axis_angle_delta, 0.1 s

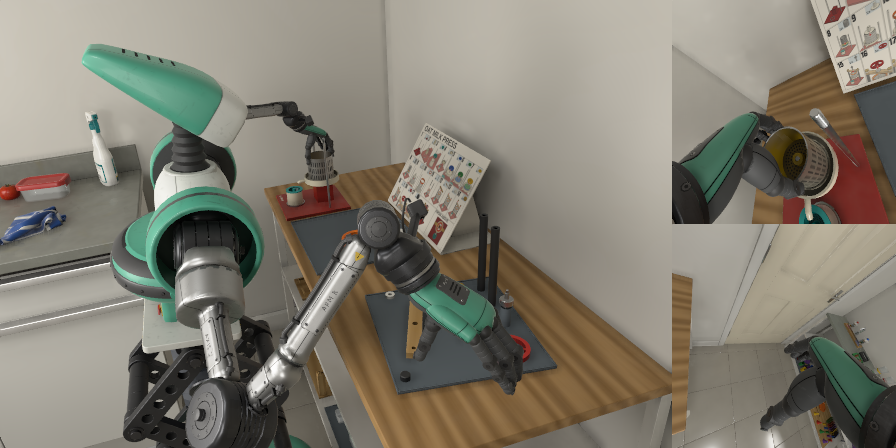R 334 -561 326, -1 0 -100, 77 -64 0, 96, tips 15 -12 123, 21 106 124, 4 106 125, -13 107 122, -28 104 102. L 461 732 171, 0 1 -100, -92 -39 -1, 83, tips 15 0 124, 21 -98 125, 4 -98 125, -12 -92 122, -28 -94 107. Base. Camera 58 -1062 816, 21 87 -44, 96 -28 -8

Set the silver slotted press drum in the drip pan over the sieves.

right position: 0.0 0.0 0.0
left position: 0.0 0.0 -0.1; rotation: -0.04 0.99 -0.13 0.1; gripper: 7.8; thumb: 0.0 -0.1 0.0; index: 0.0 0.1 0.0; ring: 0.0 0.0 0.0; little: -0.1 0.0 0.0
